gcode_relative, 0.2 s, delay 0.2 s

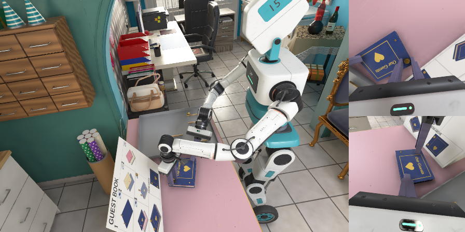R 481 250 38, 32 66 -69, 90 -43 0, 0. L 583 379 39, 0 0 -100, 45 89 0, 27. Base. Camera 463 980 917, 9 -78 -62, -99 -3 -11

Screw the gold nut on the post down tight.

T1 G91 G1 X0.0 Y0.0 Z0.0 A0.0 B0.0 C0.0 S0.4
T2 G91 G1 X1.1 Y0.3 Z-0.6 A0.1 B0.4 C0.2 S12.3
